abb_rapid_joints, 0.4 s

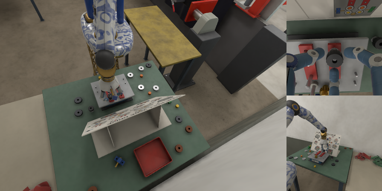R joints 3 35 -15 96 11 50 99, 539 -123 100, 1 -1 -100, -52 -86 1, 39, tips 0 -27 146, 24 13 147, -24 14 146. Torso joints 575. Base. Camera 914 -191 725, -42 31 -85, 42 90 12
MoveAbsJ [2.8,35.4,-15.5,95.5,11.0,50.0,98.6], vmax, fine, tool0;
g_MoveTo 39.0;
Set_thumb [0.0,-27.4,146.4];
Set_index [24.1,13.4,146.7];
Set_middle [-23.9,13.7,146.2];
Set_torso [574.9];
Set_base [0.0,0.0,0.0];

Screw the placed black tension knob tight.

MoveAbsJ [11.5,34.6,-3.8,95.5,2.3,49.5,53.8], vmax, fine, tool0;
Set_index [24.2,13.2,146.7];
Set_middle [-23.2,13.7,146.2];
